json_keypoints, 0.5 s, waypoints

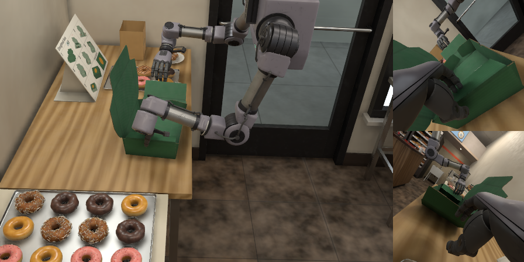R 419 -330 937, 7 46 -88, 13 87 47, 54, tips 15 12 124, 24 82 125, 5 81 126, -14 82 121, -35 82 110. L 461 123 920, 13 -23 -97, 7 97 -22, 39, tips 15 -20 124, 23 -74 125, 5 -73 125, -13 -74 122, -34 -74 109. Base. Camera 343 1507 1922, -4 -82 -57, -100 1 5
{"right": {"points": [411.5, -386.0, 1042.9, 414.6, -362.7, 919.6, 424.4, -298.0, 954.3], "thumb": [14.7, 12.4, 124.0], "index": [23.7, 81.8, 125.4], "middle": [5.0, 81.2, 125.6], "ring": [-13.9, 81.6, 121.4], "little": [-35.4, 81.8, 109.6]}, "left": {"points": [446.4, 150.0, 1035.9, 463.4, 151.7, 913.5, 459.4, 94.3, 926.4], "thumb": [14.7, -19.6, 124.5], "index": [22.9, -73.6, 125.4], "middle": [5.0, -73.4, 125.1], "ring": [-13.2, -74.4, 121.8], "little": [-33.8, -74.2, 109.1]}, "base": [0.0, 0.0, 0.000]}

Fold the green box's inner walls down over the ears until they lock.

{"right": {"points": [416.6, -325.4, 1064.2, 419.7, -301.9, 940.9, 429.5, -237.4, 975.5], "thumb": [14.8, 13.1, 124.0], "index": [24.1, 82.0, 125.4], "middle": [5.0, 81.3, 125.6], "ring": [-13.8, 81.8, 121.4], "little": [-35.3, 82.0, 109.6]}, "left": {"points": [446.3, 150.0, 1035.7, 463.4, 151.5, 913.4, 459.3, 94.6, 926.1], "thumb": [15.1, -19.2, 124.7], "index": [22.7, -73.2, 125.4], "middle": [5.0, -74.2, 125.2], "ring": [-13.6, -74.2, 121.8], "little": [-33.8, -74.0, 109.1]}, "base": [0.1, 0.0, 0.000]}
